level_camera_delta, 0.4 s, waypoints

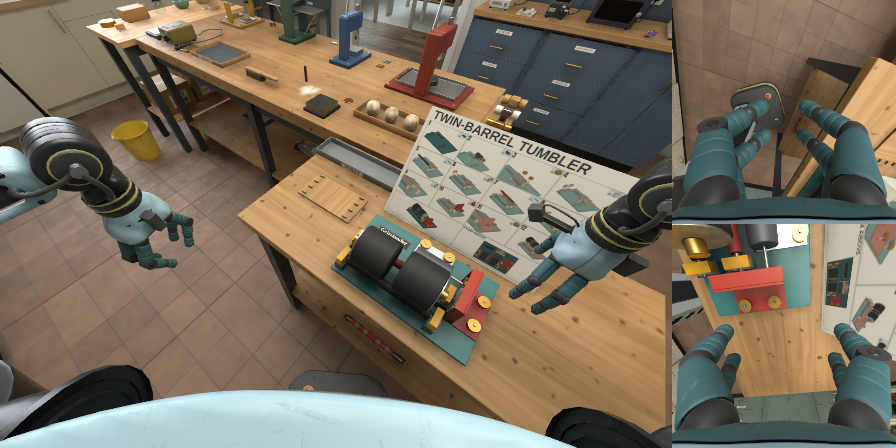R 364 406 177, 0 100 0, 70 0 71, 104, tips 18 -60 131, 19 60 131, -19 60 131, -19 -60 131. L -315 406 234, 0 100 0, 34 0 94, 30, tips 19 23 131, 19 -23 131, -19 -23 131, -19 23 131. Base. Camera 581, 0 81 58, 100 0 0

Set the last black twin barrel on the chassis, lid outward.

done
